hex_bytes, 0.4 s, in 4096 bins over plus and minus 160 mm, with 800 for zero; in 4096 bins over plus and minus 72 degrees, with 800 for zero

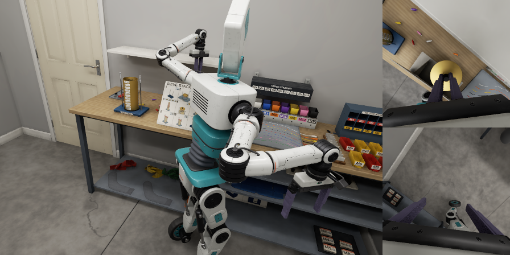R 445 637 620, 0 100 0, -97 0 -25, 128. L 74 428 1628, 0 100 0, 87 0 49, 17. Base. Camera 750, 3 46 89, 100 -7 0

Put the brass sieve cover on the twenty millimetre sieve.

8017F88008008008000008017F87FD800800800F2B800800966
